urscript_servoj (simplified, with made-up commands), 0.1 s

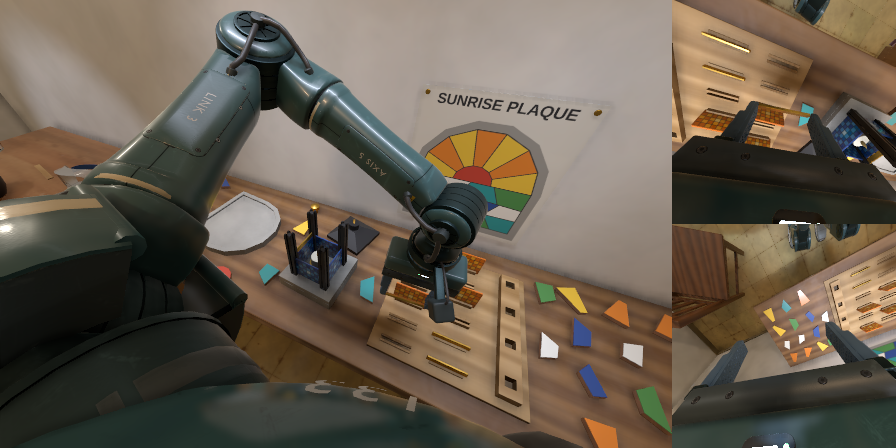R joints -13 131 35 103 -47 95 -147, 373 -304 393, 0 0 -100, 0 100 0, 110. L joints 111 28 -120 120 -87 71 -73, 371 115 116, 6 12 -99, -35 93 9, 70. Torso joints 405. Base. Head 39 42. Camera 94 52 519, 57 46 -67, 63 -78 0
right: servoj([-0.2351, 2.2895, 0.6195, 1.8049, -0.8230, 1.6509, -2.5616])
right: rq_move(0)
left: servoj([1.9346, 0.4873, -2.0937, 2.0925, -1.5205, 1.2339, -1.2707])
left: rq_move(93)
set_torso([0.405])
set_base([0.000, 0.000, 0.0000])
set_head([0.6816, 0.7409])

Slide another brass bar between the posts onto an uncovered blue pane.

right: servoj([-0.2353, 2.2901, 0.6196, 1.8038, -0.8228, 1.6516, -2.5621])
left: servoj([1.9017, 0.5094, -2.0698, 1.9532, -1.3402, 1.2495, -1.5029])
left: rq_move(101)
set_base([0.000, 0.000, -0.0002])
